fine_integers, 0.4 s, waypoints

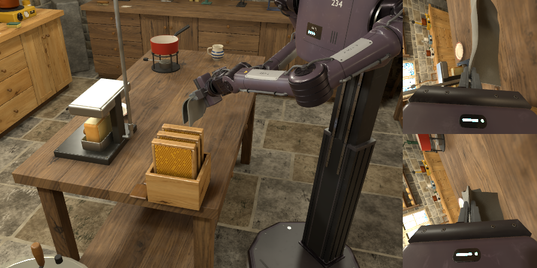R 225 -496 1002, 25 -79 -56, -15 54 -83, 5. L 390 -345 1066, 17 -81 -56, -21 53 -82, 5. Camera 1003 752 1681, -43 -73 -53, -86 51 0
22498,-49644,100235,-3721,26223,-13830,494,39017,-34469,106563,-4182,27040,-14409,476

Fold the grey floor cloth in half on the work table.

17626,-52268,98748,-6080,26727,-15504,0,34422,-35932,100762,-5448,27428,-16249,261
